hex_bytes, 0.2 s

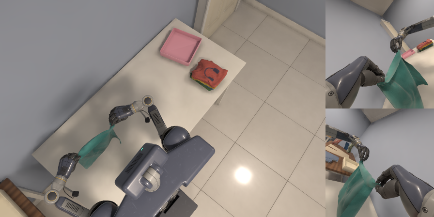R -250 1382 526, -61 74 -27, -68 -67 -30, 0, tips 16 42 122, 21 56 125, 4 53 124, -12 50 121, -28 53 109. L -426 1380 324, 18 74 65, -21 67 -71, 0, tips 16 -41 126, 22 -50 126, 4 -51 127, -12 -47 121, -28 -49 109. Base. Camera 1747, 2 91 41, 100 -2 0

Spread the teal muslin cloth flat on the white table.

8B576A7DA800800800FFF8008008008008008008008008008008008008008008008BA8957DD800800800FFF800800800800800800800800800800800800800800800800800800
